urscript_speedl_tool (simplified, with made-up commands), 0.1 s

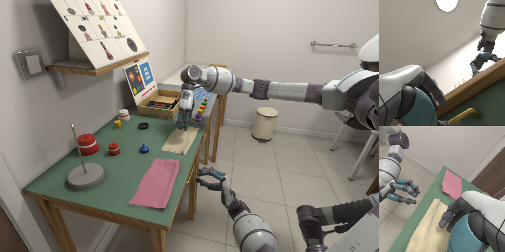R 2 492 901, 0 100 0, -29 0 -96, 58, tips 21 19 153, 30 97 154, 6 97 154. L 74 645 682, -96 -18 22, -18 98 5, 30, tips 21 -33 154, 30 -83 154, 5 -83 155. Base. Camera 1359, 2 49 87, 100 -3 0

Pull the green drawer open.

right: speedl(in_tool([0.000, 0.000, 0.000, 0.00, 0.00, 0.00]), a=5)
right: rq_move(130)
right: set_thumb([0.000, 0.000, 0.000])
right: set_index([0.000, 0.000, 0.000])
right: set_middle([0.000, 0.000, 0.000])
left: speedl(in_tool([0.000, 0.000, 0.000, 0.00, 0.00, 0.00]), a=5)
left: rq_move(189)
left: set_thumb([0.000, 0.000, 0.000])
left: set_index([0.000, 0.000, 0.000])
left: set_middle([0.000, 0.000, 0.000])
set_base([0.000, 0.000, 0.00])
